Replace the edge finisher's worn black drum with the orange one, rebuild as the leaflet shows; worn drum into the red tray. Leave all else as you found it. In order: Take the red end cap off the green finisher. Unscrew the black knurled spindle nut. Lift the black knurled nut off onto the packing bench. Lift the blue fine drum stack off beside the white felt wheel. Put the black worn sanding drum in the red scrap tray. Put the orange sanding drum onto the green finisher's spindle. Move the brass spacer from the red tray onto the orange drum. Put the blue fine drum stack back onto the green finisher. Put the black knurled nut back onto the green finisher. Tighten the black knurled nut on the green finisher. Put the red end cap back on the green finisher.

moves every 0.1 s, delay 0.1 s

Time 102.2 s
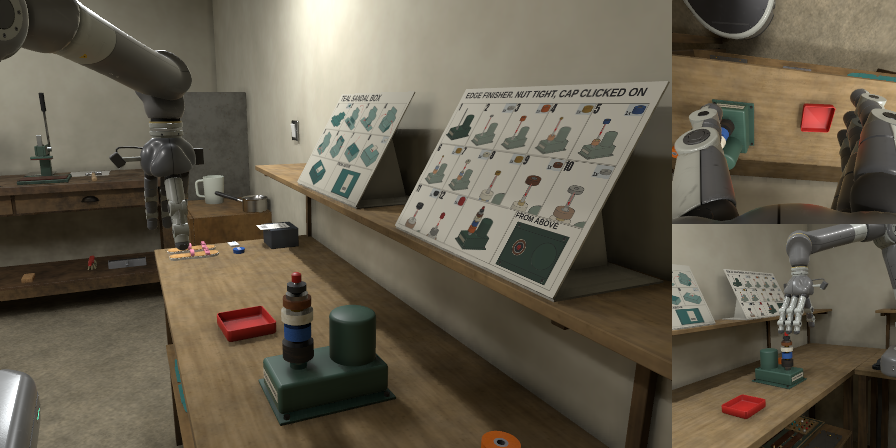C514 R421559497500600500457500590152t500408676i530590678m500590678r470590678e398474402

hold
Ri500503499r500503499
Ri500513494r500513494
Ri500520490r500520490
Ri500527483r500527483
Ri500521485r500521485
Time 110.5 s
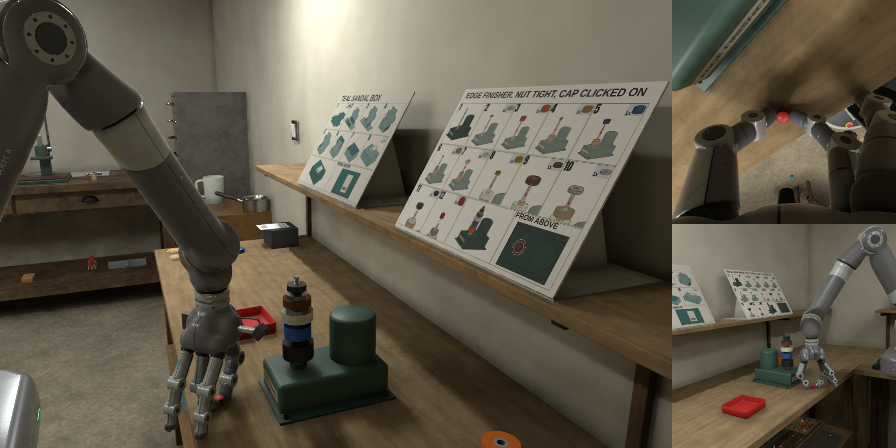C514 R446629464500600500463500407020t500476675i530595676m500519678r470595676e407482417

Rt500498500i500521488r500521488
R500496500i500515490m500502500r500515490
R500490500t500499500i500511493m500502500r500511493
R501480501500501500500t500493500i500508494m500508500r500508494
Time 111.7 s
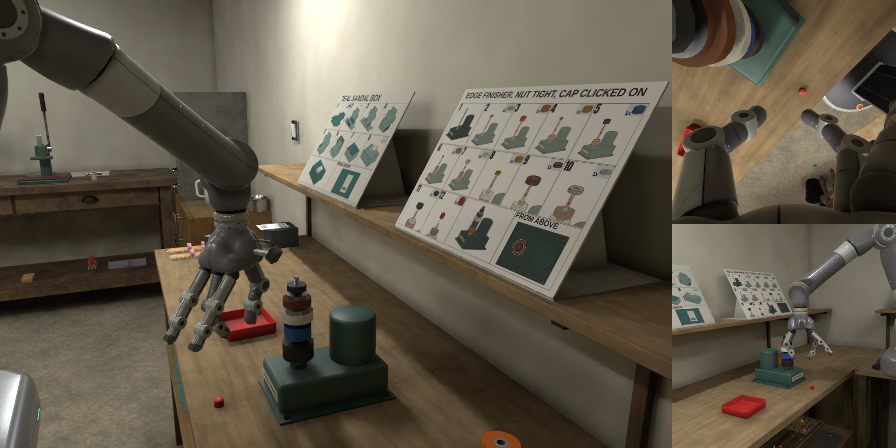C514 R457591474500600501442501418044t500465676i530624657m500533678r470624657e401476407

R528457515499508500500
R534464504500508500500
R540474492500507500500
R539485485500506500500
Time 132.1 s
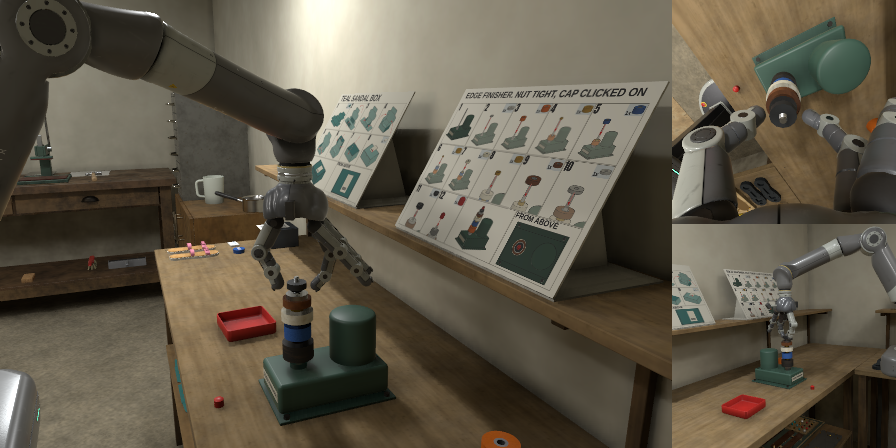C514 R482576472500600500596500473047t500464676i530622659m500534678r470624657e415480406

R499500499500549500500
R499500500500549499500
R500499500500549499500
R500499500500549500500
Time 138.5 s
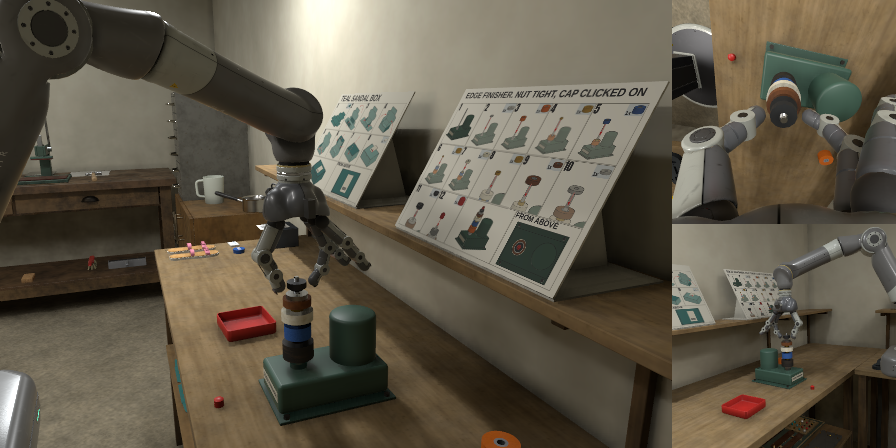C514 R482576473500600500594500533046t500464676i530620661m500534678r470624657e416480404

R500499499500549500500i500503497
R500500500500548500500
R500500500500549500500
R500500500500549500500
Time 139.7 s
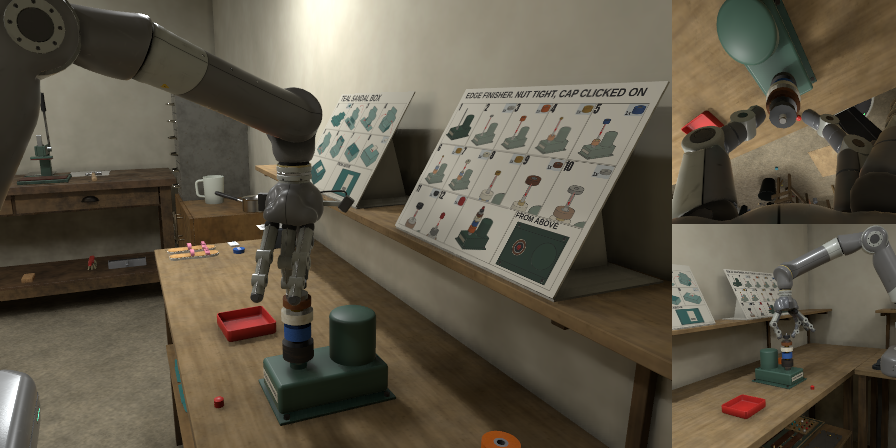C514 R482576472500600501463500407046t500464676i530625657m500533678r470624657e410480410

R500500500499536500500t500511500m500489500
R500500500499515500500t500502499i500499501m500498499r500499501
Rt500505497i500493506m500492496r500495505
R500500499500500500500t500509496m500485494r500493506
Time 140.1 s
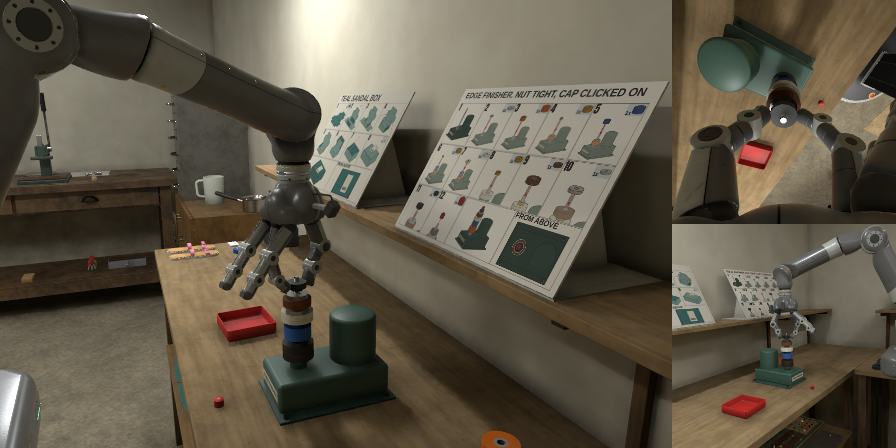C514 R482576472500600500428500431032t500471676i530624657m500526678r470624657e409480411

Rt500508497i500492506m500489496r500493506
Rt500506498i500492506m500492497r500492506
R500499499500486500500t500502499i500492506m500497499r500492506
R500499499500466500500i500492505r500492506
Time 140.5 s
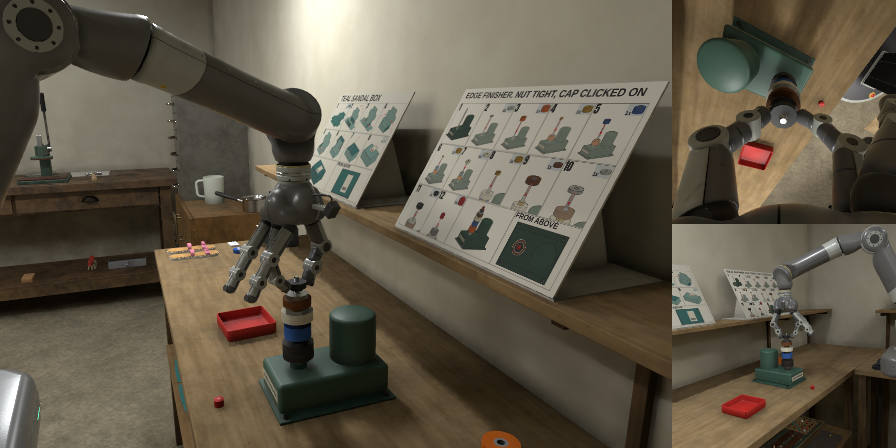C514 R482576472500600500430500429030t500471675i530614665m500525677r470615665e409480411

R500499499500454500500t500504499i500492505m500496499r500492505
R500499499500450500500t500505499i500492505m500494498r500493504
R500499500500450500500t500507498i500492505m500491497r500495503
R500499500500450500500t500509498i500492504m500490497r500494503
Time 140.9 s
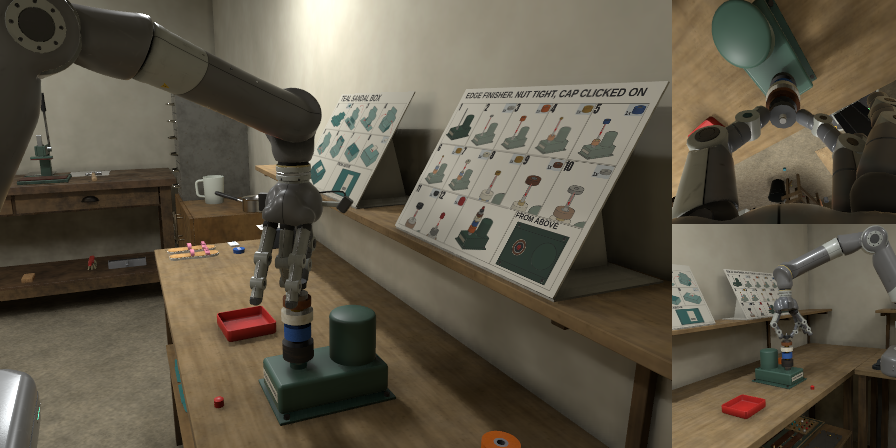C514 R482576472500600500493500400031t500470675i530604672m500525677r470605671e411479409

R500499500500450500500t500510497m500487496
R500499500500450500500i500496502r500496502
R500499499500451500500t500511497i500496501m500485495r500495502
R500499500500451500500i500497501
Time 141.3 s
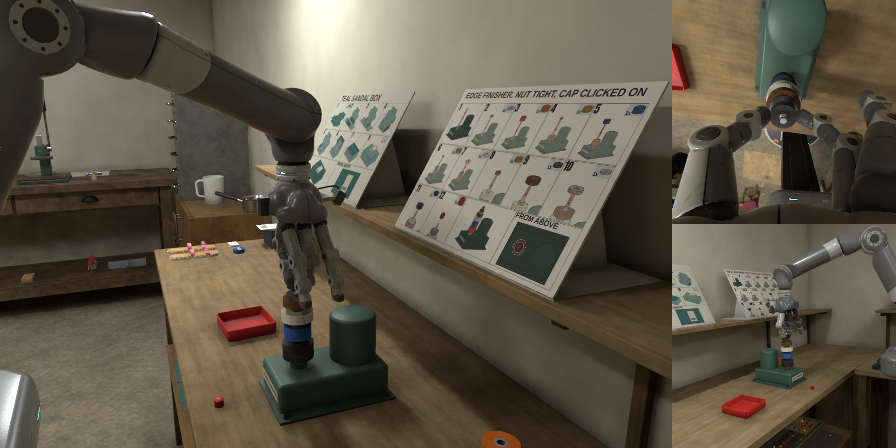C514 R482576472501600500564499423030t500472675i530597675m500525677r470600674e413479407

R500499500500450501500r500496502
R500499500500450501500
R500499500500451500500
R500499500500451500500
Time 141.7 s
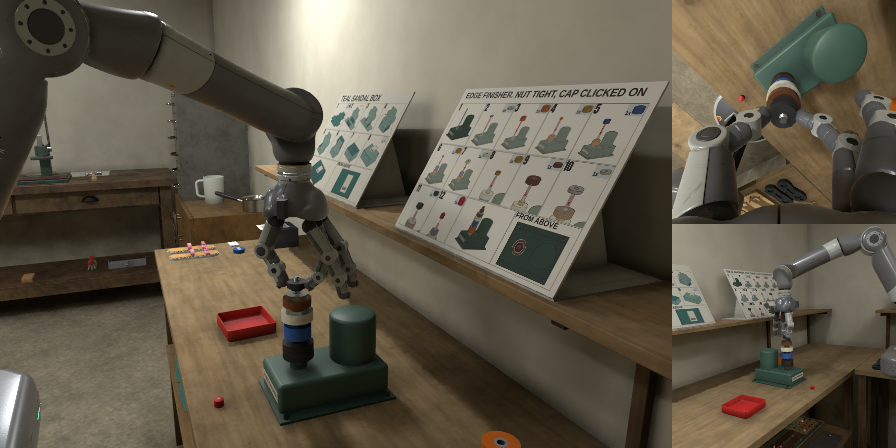C514 R482576473500600500599500489030t500472675i530595676m500525677r470596676e415480405

R500499500500450500500
R500499500500450500500
R500499500500450500500
R500499500500451500500
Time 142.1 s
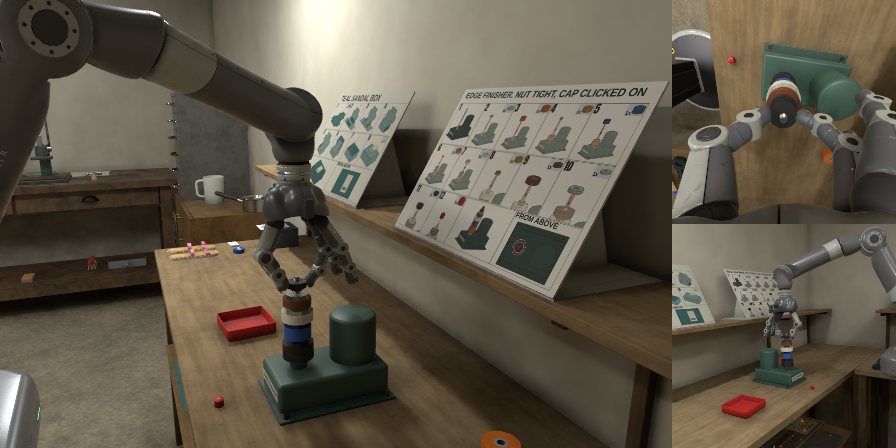C514 R482576473500600500579500562030t500472675i530595676m500525677r470595676e417480403

R500499500500451500500
R499499500500450500500
R499499500500450500500
R499499499499451500500
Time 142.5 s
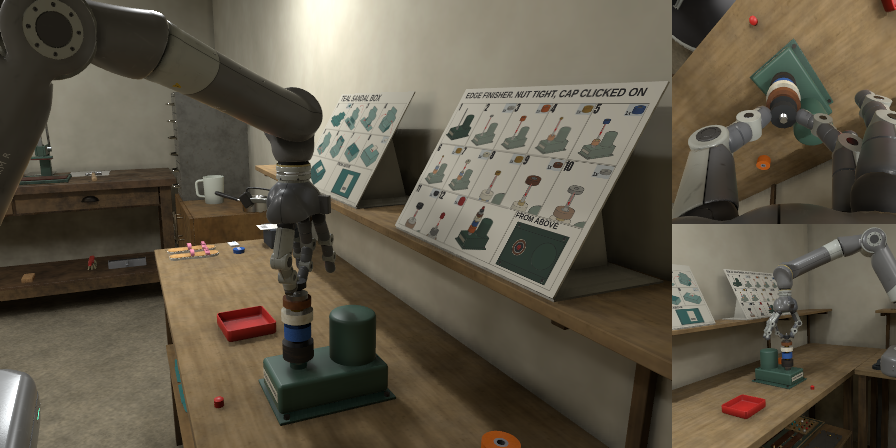C514 R482576473500600501513499599030t500472675i530595676m500525677r470595676e419480401

R499499499499451500500
R500499500500451500500
R500500499500450500500
R500500499500450500500
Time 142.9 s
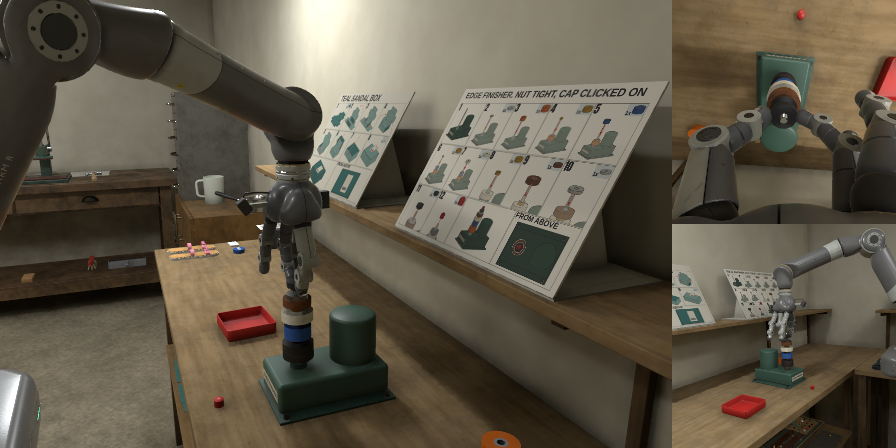C514 R482575473500600500441500581029t500472675i530595676m500525677r470595676e421480399

R500499500500451500500
R500498499500451500500
R500498499500450500500
R500499500499457500500
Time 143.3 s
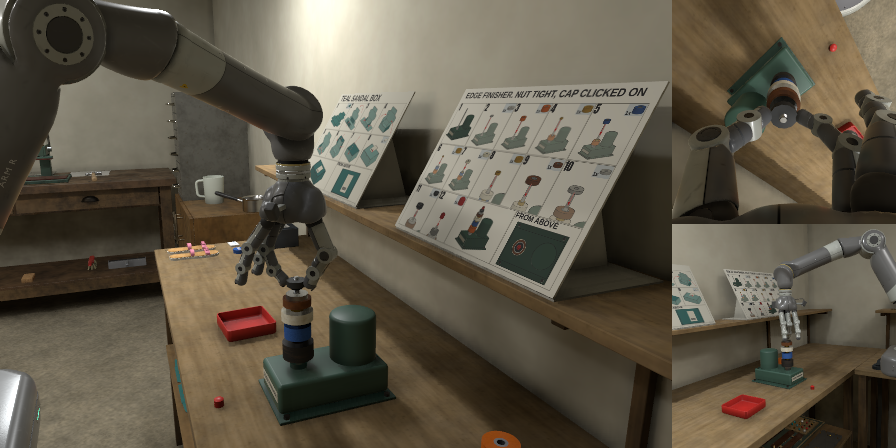C514 R482575472500600501401500517029t500472675i530595676m500525677r470595676e423481396

R500499500500477500500
R500499500500493500500
Rr500499500
Rt500506498i500499501m500491497
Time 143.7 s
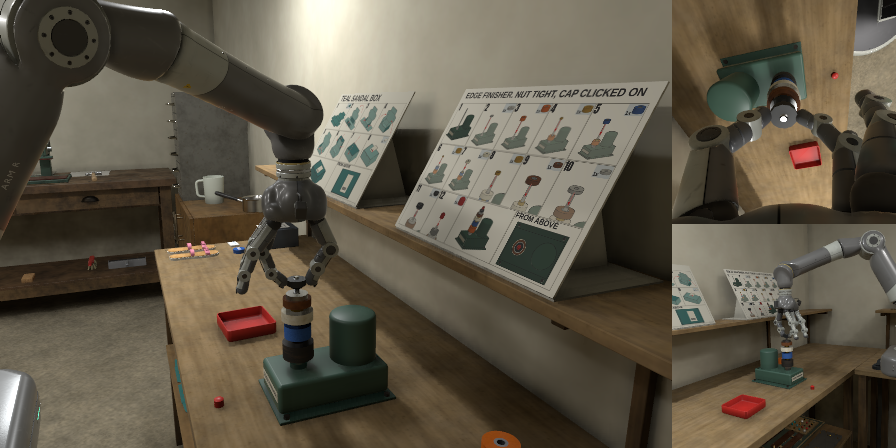C514 R482575472500600500401500485029t500472675i530595676m500525677r470595676e424481396

R500499500t500504499i500500501m500494499
R500493499i500501500r500502499
R500486500i500502499r500503499
R499480500
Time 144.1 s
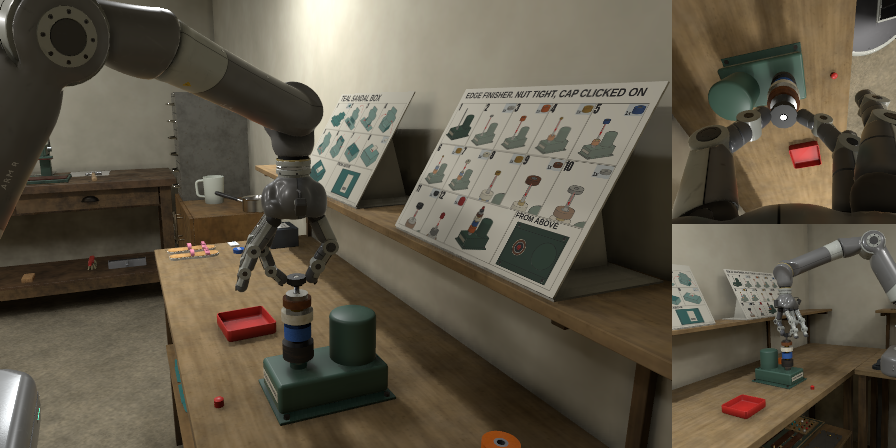C514 R482572472500600500401500486031t500472675i530595676m500526678r470596676e423480396

R498480501500502500500
R493487506500507500500
R486495513500513500500
R478502520500522500500t500505499m500492498
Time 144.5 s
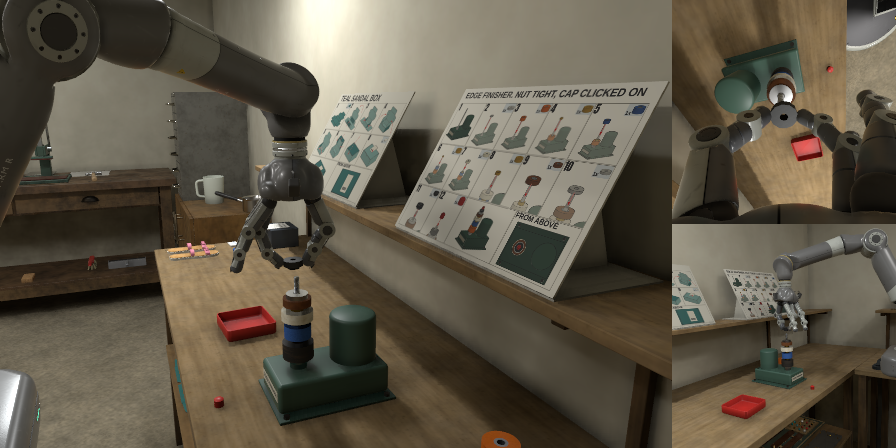C514 R479566475500600500400500497031t500472675i530597676m500526678r470597675e421480396

R473507524500530500500t500506499m500490497r500499500
R472514524500534500500t500508498i500499500m500488496r500498500
R473518522500536500500t500509497m500486495
R477524517500538500500t500510497m500484495r500499500
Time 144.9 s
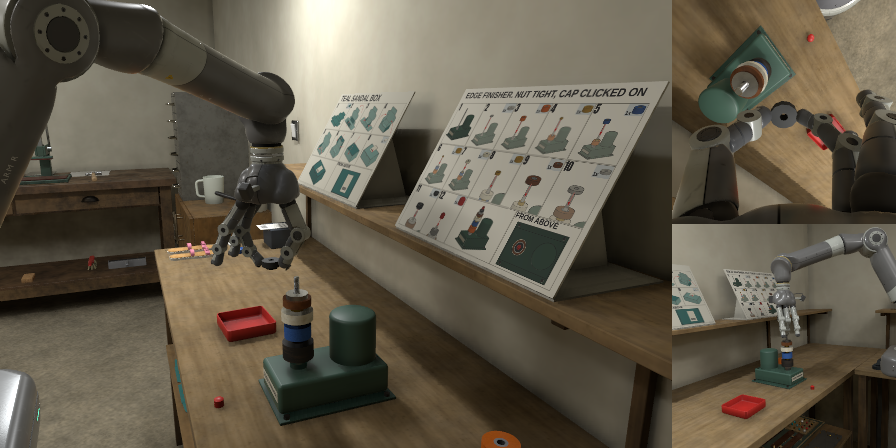C514 R467571485500600500411501546030t500472676i530596676m500525677r470595676e418480402

R480531513501539500500i500499500
R484536509501539500500t500510497m500484495
R487539505501539500500
R490542503501539500500r500500501
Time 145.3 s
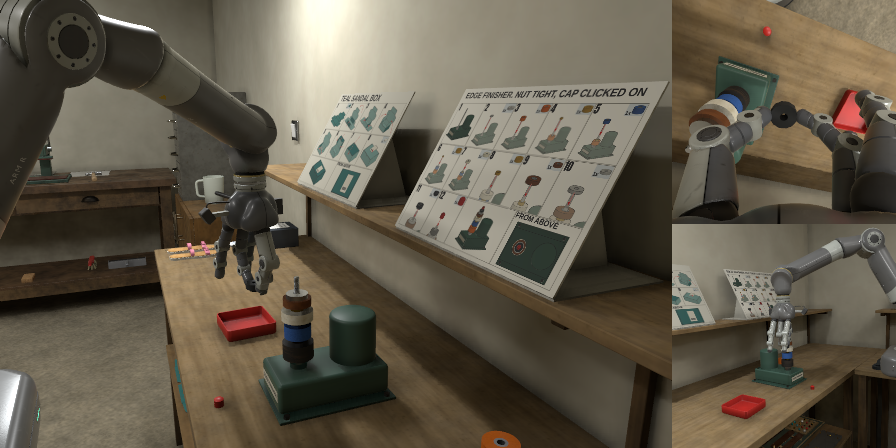C514 R459587490501600500453501588029t500472675i530594676m500525677r470595676e418482408

R491542502501539500500
R491541502501540500500
R490539503501541500500
R491537504501542500500
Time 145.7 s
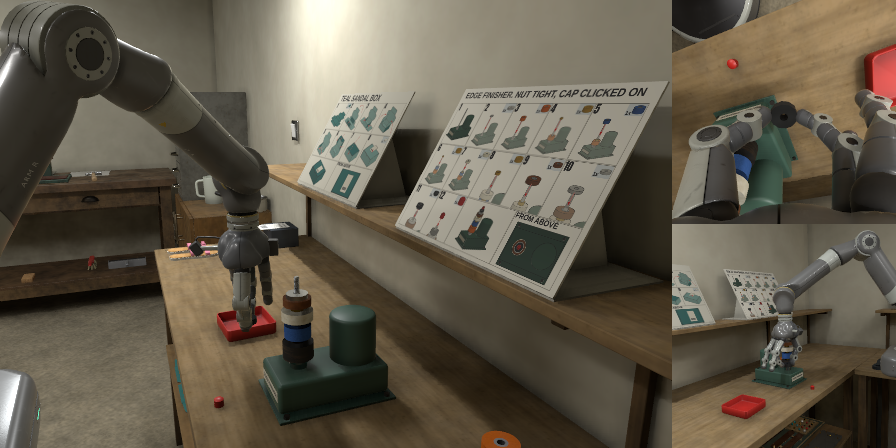C514 R455605491500600500513500599029t500472675i530594676m500525677r470595677e419485415

R491537503500542500500
R492535503500541500500
R494533502501539500500e501510516
R496527501501530499500e502509512
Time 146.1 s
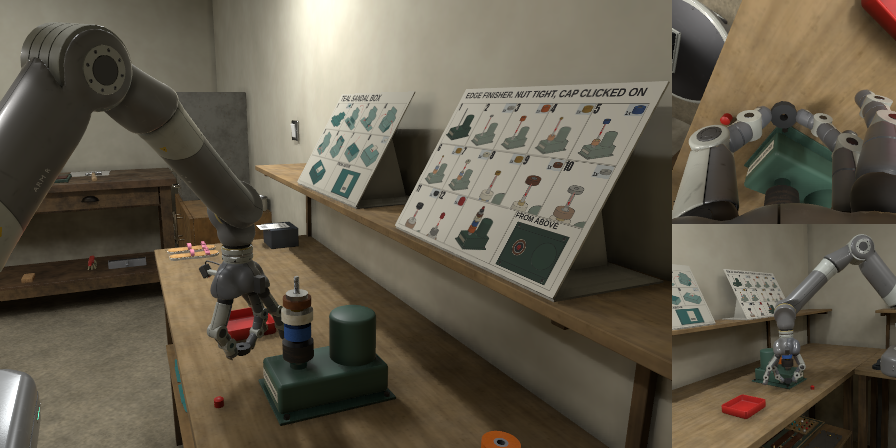C514 R451621493500600499569501572029t500472675i530594676m500525677r470595677e419490424

R498521500501519499500e502507510
R498514500501509500500e501505507
R500509500501503500500t500508498m500487496
R500506500t500503499m500495499
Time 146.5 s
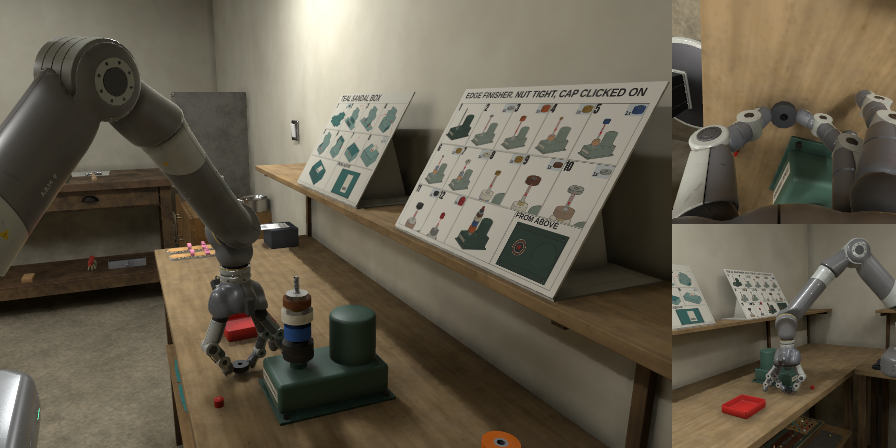C514 R451628493500600500582500558030t500472675i530594676m500525677r470595677e420492427

R500503500t500499500m500501500
Rt500498500m500502500
Rt500497500m500503500
Rt500496500m500503500
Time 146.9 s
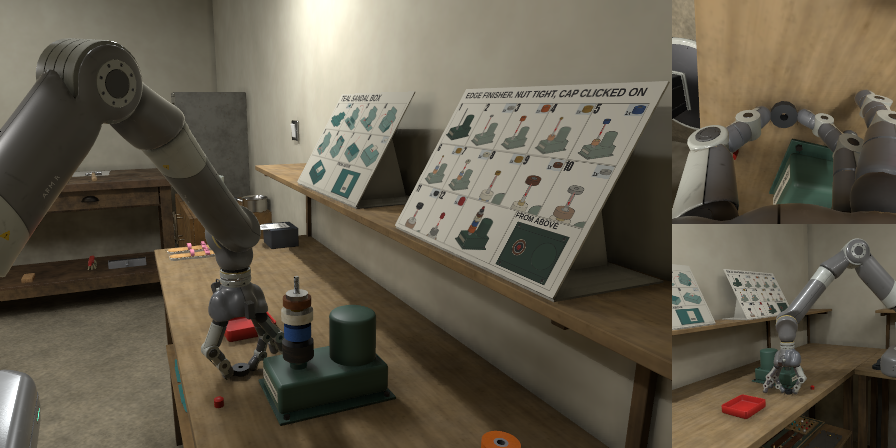C514 R451629493500600500581499558034t500470676i530594676m500528678r470595677e420492427

Rt500495500i500513494m500504500r500513493
Ri500520489r500520488
R500499500r500522486
R500494500i500515489m500501500r500516489
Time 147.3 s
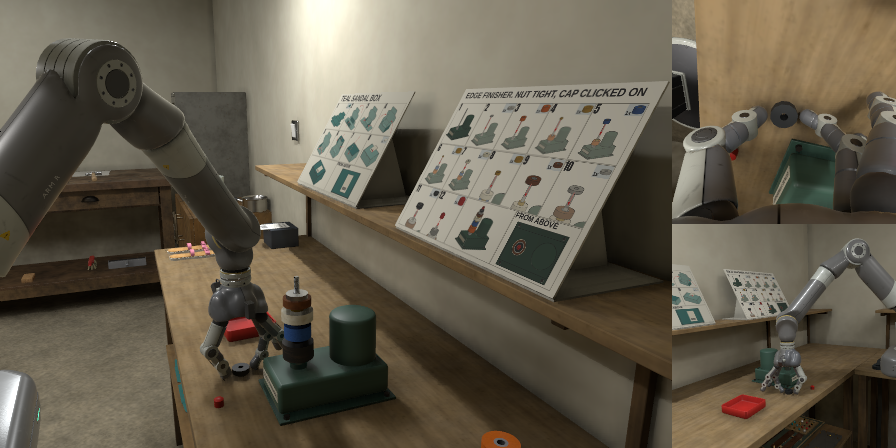C514 R451629493500600501581499558042t500466676i530611667m500531678r470613666e420492427

R500487500t500497500i500511492m500504500r500510492
R497482499500503500500t500489500i500509494m500512500r500506495
R494479498499507500500i500505496
R486475496499517500500i500502498r500504496
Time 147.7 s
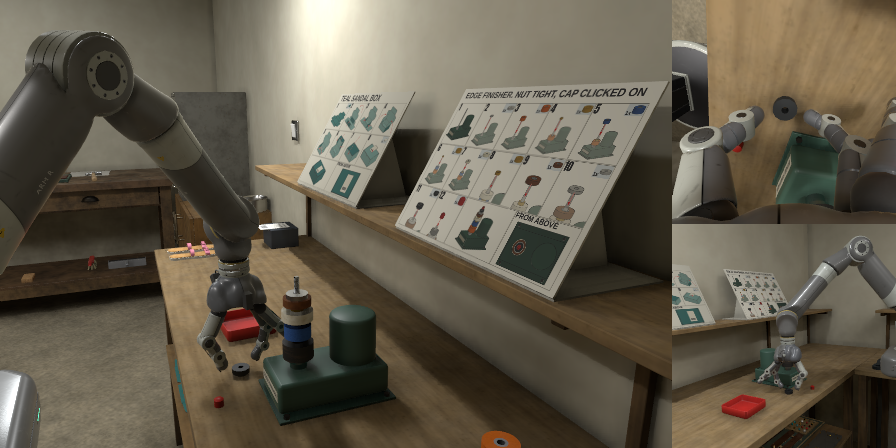C514 R449622493501600500584499554059t500458676i530624658m500541678r470623659e417489424

R479472493500527500500i500502498r500502498
R473469485500538501500i500504496r500502498
R472467478500546501500
R480468472500548500500
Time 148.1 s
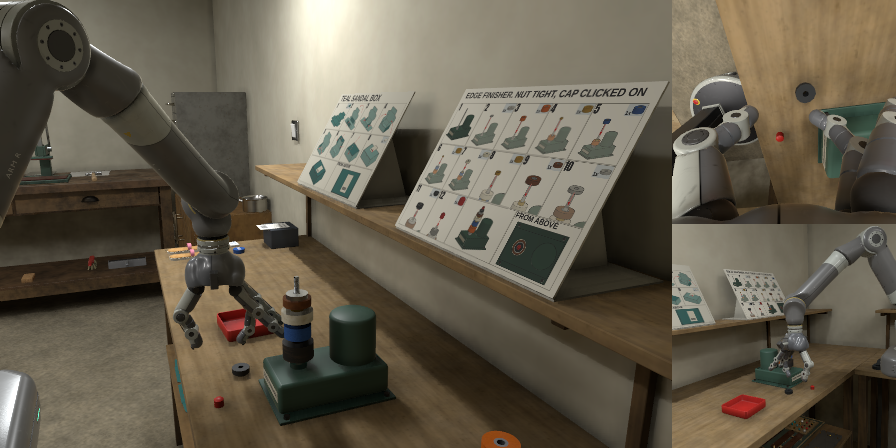C514 R439608487500600501600500501065t500455676i530622659m500543678r470622659e404480415

R491471468499547500500i500503497
R512474467499544501500r500503497
R532476469499540501500i500503497
R547481475499537501500
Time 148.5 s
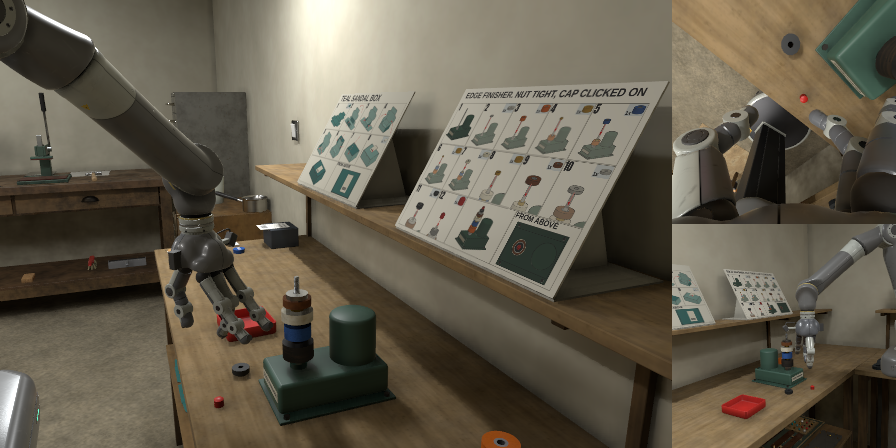C514 R443596473500600501578500438065t500455676i530621660m500543678r470622659e397474402

R555487482499534500500
R556494490499530500500
R552499496500525500500i500503497
R542504502500516500500
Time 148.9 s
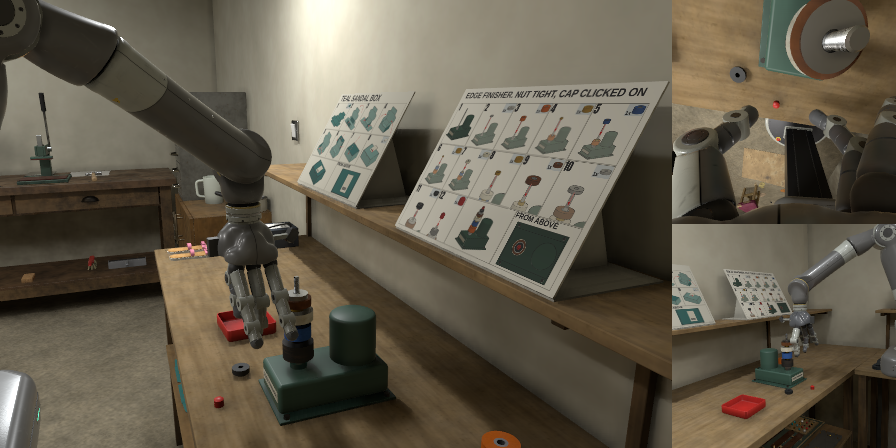C514 R466592468500600500541500409065t500455676i530621661m500543678r470622659e404477406

R531507506500507499500
R525508507500502499500i500503497
R521508508
R518508507i500503497
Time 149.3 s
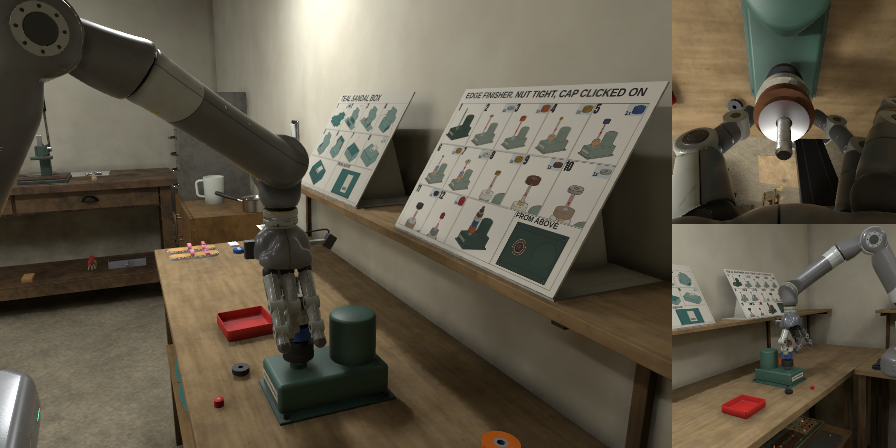C514 R478596471500600500535500406065t500455676i530619662m500543678r470622659e412482413

R514506505t500503500i500506495m500497500r500502498
R508503503t500512500m500488500
hold
R500500500t500512500m500488500r500503497
